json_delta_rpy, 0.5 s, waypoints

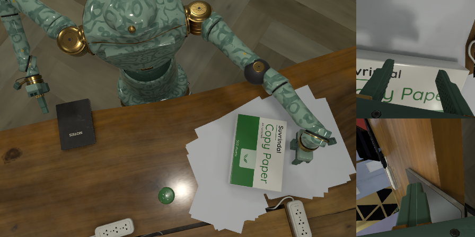R 296 -464 55, 90 7 -42, -42 -1 -91, 0. L 701 509 130, 20 -1 -98, 91 -38 19, 60. Camera 728 39 1286, -22 4 -97, 21 98 0

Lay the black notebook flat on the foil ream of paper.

{"right": {"position": {"x": -62.3, "y": 29.3, "z": 3.4}, "rotation": {"roll": 0.0, "pitch": -6.8, "yaw": 1.0}, "grip": 0.01}, "left": {"position": {"x": 0.2, "y": 0.0, "z": 0.1}}}
